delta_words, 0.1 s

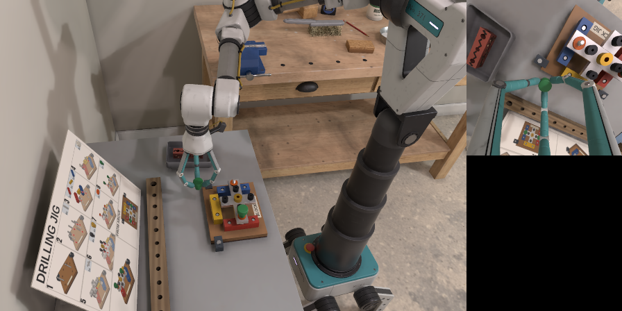R -58 870 739, 0 100 -1, 16 -1 -99, 24, tips 0 -17 199, 17 10 199, -16 10 199. Camera 944, 4 72 70, 100 -5 0

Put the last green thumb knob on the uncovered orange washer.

R right 19 up 15 away 1 ccw 32 close 15t500510497i486492495m514491495
